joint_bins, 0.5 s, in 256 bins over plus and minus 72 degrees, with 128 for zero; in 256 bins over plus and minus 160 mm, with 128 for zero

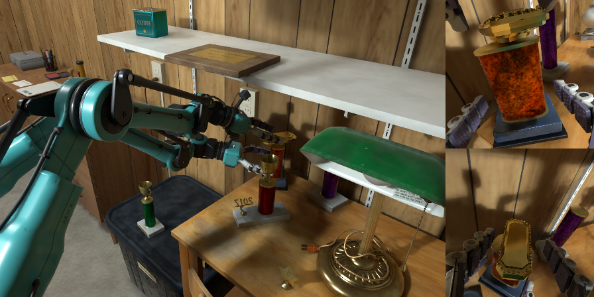R joints -21 51 116 -59 57 72, 852 -61 185, 76 -47 -44, -53 -85 0, 81. L joints -3 69 132 75 50 -80, 862 -54 72, 60 -77 -20, -79 -61 0, 103. Torso joints 14. Camera 63 -593 658, 63 60 -49, 69 -72 0

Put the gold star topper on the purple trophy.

149 96 139 164 91 80 159 133 111 140 136 154 119 139 128
